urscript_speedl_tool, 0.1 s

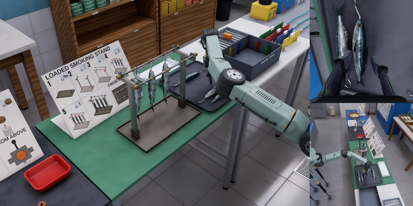R 282 899 1315, 15 98 -15, -68 21 70, 46. Base. Camera 947, -2 61 79, 100 2 0

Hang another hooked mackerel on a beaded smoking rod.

speedl(in_tool([0.001, -0.003, 0.053, 0.00, 0.00, 0.00]), a=5)
rq_move(158)
set_base([0.000, 0.000, 0.00])
